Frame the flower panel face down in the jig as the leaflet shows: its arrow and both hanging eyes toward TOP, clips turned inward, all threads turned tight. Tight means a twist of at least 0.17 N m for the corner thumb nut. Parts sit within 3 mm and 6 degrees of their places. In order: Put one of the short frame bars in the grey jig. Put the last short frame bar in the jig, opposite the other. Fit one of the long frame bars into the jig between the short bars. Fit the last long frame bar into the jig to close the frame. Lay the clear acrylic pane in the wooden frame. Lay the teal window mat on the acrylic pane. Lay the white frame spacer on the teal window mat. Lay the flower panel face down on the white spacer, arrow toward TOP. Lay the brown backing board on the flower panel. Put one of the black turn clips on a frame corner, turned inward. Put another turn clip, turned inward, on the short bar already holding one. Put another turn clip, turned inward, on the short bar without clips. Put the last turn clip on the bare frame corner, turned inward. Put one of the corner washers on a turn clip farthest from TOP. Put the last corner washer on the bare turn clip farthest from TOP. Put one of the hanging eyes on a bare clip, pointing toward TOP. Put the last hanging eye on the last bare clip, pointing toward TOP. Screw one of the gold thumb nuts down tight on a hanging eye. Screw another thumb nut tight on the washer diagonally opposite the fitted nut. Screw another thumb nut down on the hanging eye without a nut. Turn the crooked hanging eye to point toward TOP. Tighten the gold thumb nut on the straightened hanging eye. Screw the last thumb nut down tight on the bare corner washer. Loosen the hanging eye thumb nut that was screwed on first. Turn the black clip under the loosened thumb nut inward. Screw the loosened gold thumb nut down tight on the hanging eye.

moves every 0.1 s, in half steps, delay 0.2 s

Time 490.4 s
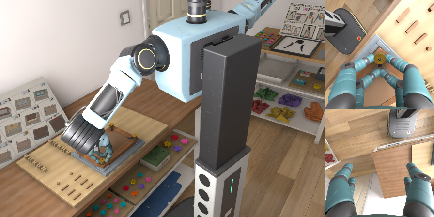C533 R551619601500600500425500434112t519434631i519566631m481566631r481434631e619557567 L430707476500600500400500500017t519516630i519483630m481495630r481505630e441620407

L516500482501640498500e473462504
L513500479501640498500
L509500478500632500500
L506500483500592500500
L503500491500548500500
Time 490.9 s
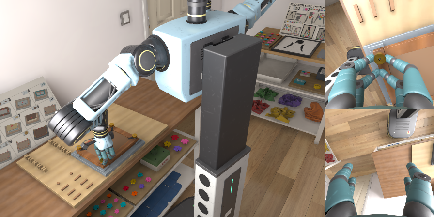C533 R551619601500600500425500434112t519434631i519566631m481566631r481434631e619557567 L435707473500600500460500592017t519517630i519483630m481495630r481505630e433611408

hold
hold
hold
L501500498500496500500t500488495i500518493m500516491r500484491
L500500500500486500500t500496498i500506498m500506497r500494497
